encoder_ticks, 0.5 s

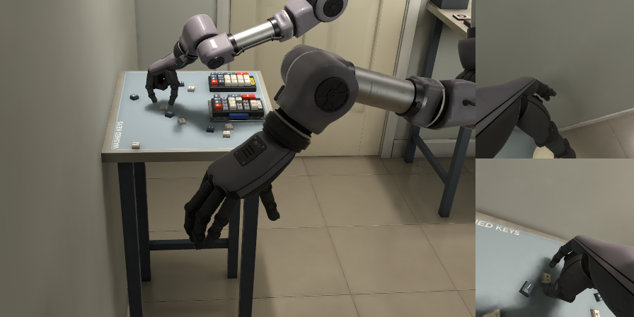R joints -10 10 83 -23 -50 60, 392 -407 32, 0 0 -100, 71 -71 0, 18, tips 15 23 125, 22 69 126, 5 43 74, -11 40 66, -27 37 59. L joints 1 25 109 21 -71 8, 487 386 214, 0 0 -100, -100 0 0, 96, tips 15 12 123, 26 -105 124, 5 -106 125, -16 -106 122, -40 -102 103. Torso joints 627. Base. Camera 724 992 700, -32 -80 -51, -94 35 4
1934,2156,2997,1782,1480,2735,18,15,23,125,22,69,126,5,43,74,-11,40,66,-27,37,59,2055,2333,3283,2289,1243,2141,96,15,12,123,26,-105,124,5,-106,125,-16,-106,122,-40,-102,103,627,0,0,2048

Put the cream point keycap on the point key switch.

1943,2152,2954,1766,1511,2753,6,15,32,125,22,60,126,5,44,73,-12,41,65,-27,38,59,2055,2333,3283,2289,1244,2141,96,15,12,123,26,-105,124,5,-106,125,-16,-106,122,-40,-102,103,627,0,0,2048
